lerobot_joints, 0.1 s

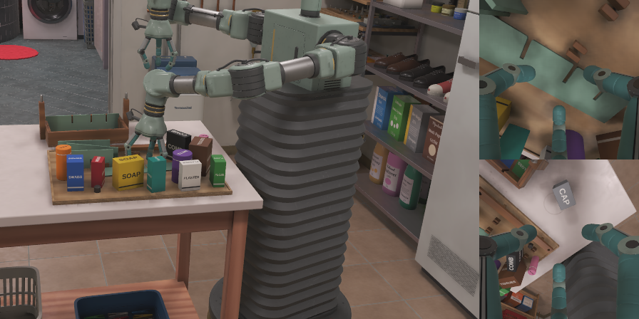R joints 93 57 -69 118 -132 140 9, 409 -290 1138, 0 0 -100, -100 -1 0, 61, tips 0 -38 146, 34 19 147, -34 19 147. L joints 84 4 -101 69 -122 86 -89, 577 -33 914, 12 -3 -99, -65 -75 -5, 63, tips 0 40 144, 34 -20 144, -34 -20 144. Torso joints 433. Base. Camera 1405 1550 1648, -55 -75 -37, -82 57 8
{"right_j1.pos": 92.5, "right_j2.pos": 57.3, "right_j3.pos": -69.1, "right_j4.pos": 118.4, "right_j5.pos": -131.8, "right_j6.pos": 140.5, "right_j7.pos": 8.8, "right_grip.pos": 43, "right_thumb_x.pos": 0.0, "right_thumb_y.pos": -38.0, "right_thumb_z.pos": 146.3, "right_index_x.pos": 33.5, "right_index_y.pos": 19.3, "right_index_z.pos": 147.0, "right_middle_x.pos": -33.8, "right_middle_y.pos": 19.4, "right_middle_z.pos": 147.0, "left_j1.pos": 84.1, "left_j2.pos": 3.8, "left_j3.pos": -101.2, "left_j4.pos": 68.6, "left_j5.pos": -122.3, "left_j6.pos": 85.9, "left_j7.pos": -88.9, "left_grip.pos": 44, "left_thumb_x.pos": 0.0, "left_thumb_y.pos": 39.7, "left_thumb_z.pos": 143.8, "left_index_x.pos": 34.2, "left_index_y.pos": -19.6, "left_index_z.pos": 144.3, "left_middle_x.pos": -34.0, "left_middle_y.pos": -19.5, "left_middle_z.pos": 144.3, "t1.pos": 433.0, "forward.pos": 0.0, "left.pos": 0.0, "turn_left.pos": 0.0}

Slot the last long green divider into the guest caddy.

{"right_j1.pos": 92.5, "right_j2.pos": 57.3, "right_j3.pos": -69.1, "right_j4.pos": 118.4, "right_j5.pos": -131.8, "right_j6.pos": 140.5, "right_j7.pos": 8.8, "right_grip.pos": 43, "right_thumb_x.pos": 0.0, "right_thumb_y.pos": -37.9, "right_thumb_z.pos": 146.2, "right_index_x.pos": 34.0, "right_index_y.pos": 19.6, "right_index_z.pos": 147.0, "right_middle_x.pos": -34.3, "right_middle_y.pos": 19.6, "right_middle_z.pos": 147.1, "left_j1.pos": 83.3, "left_j2.pos": 3.6, "left_j3.pos": -101.4, "left_j4.pos": 68.2, "left_j5.pos": -122.7, "left_j6.pos": 85.1, "left_j7.pos": -88.6, "left_grip.pos": 40, "left_thumb_x.pos": 0.0, "left_thumb_y.pos": 37.1, "left_thumb_z.pos": 143.8, "left_index_x.pos": 30.6, "left_index_y.pos": -17.9, "left_index_z.pos": 143.5, "left_middle_x.pos": -30.5, "left_middle_y.pos": -17.8, "left_middle_z.pos": 143.4, "t1.pos": 433.0, "forward.pos": 0.0, "left.pos": 0.0, "turn_left.pos": 0.0}
